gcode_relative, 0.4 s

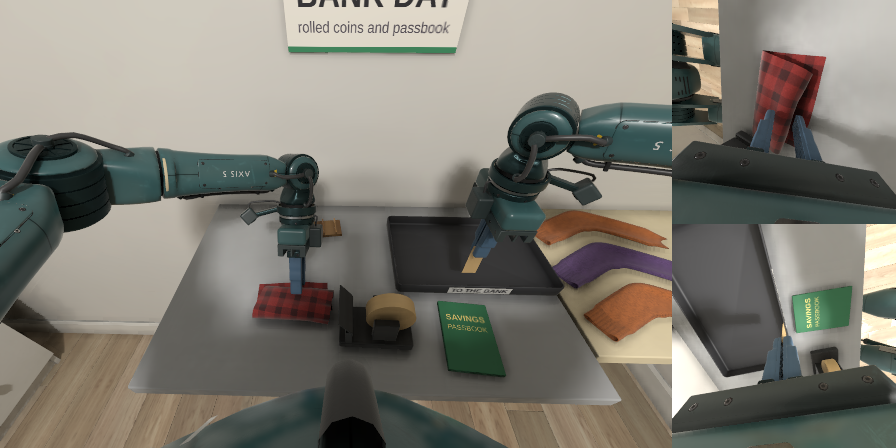R 433 -223 916, 0 0 -100, -100 0 0, 1. L 423 87 815, -49 0 -87, 87 -2 -49, 27. Base. Camera 112 3 1268, 72 3 -69, 4 -100 0

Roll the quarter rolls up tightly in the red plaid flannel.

T1 G91 G1 X0.0 Y0.0 Z0.0 A0.0 B0.0 C0.0 S0.0
T2 G91 G1 X-29.9 Y1.9 Z12.8 A0.1 B-21.5 C-0.1 S8.2
